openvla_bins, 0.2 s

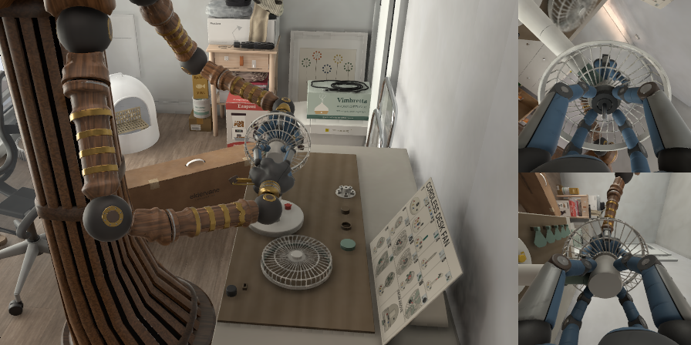R 49 -47 1682, 10 -51 85, 70 -57 -43, 50, tips 0 -33 178, 35 1 178, 0 37 178, -35 0 178. L 59 -88 1749, -11 51 -85, 99 11 -6, 48, tips 0 33 179, 34 0 179, 0 -34 179, -35 0 179. Base. Camera 1886, 0 -86 -52

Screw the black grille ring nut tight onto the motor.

128 128 128 128 128 128 46 128 128 128 128 128 128 128 128 128 128 128 128 128 128 128 128 128 128 42 128 130 128 127 128 128 128 129 128 128 128 128 128 128 128
